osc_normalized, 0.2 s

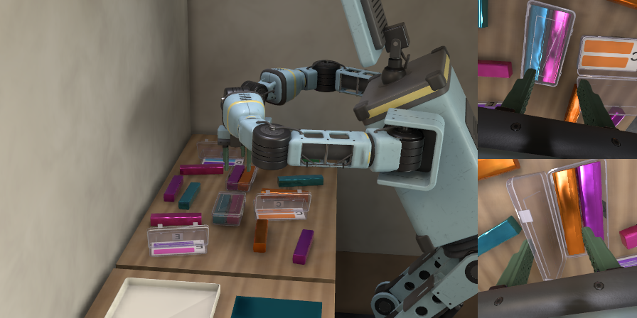R 564 -129 110, -1 -1 -100, 99 13 -1, 62. L 546 115 159, -1 1 -100, -99 -17 1, 55. Base. Camera -27 1970 950, 27 -89 -37, -96 -29 0

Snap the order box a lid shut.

[0.175, 0.020, 0.032, 0.000, 0.000, 0.000, -0.12, 0.000, 0.000, 0.000, 0.000, 0.000, 0.000, 0.01, 0.000, 0.000, 0.000]
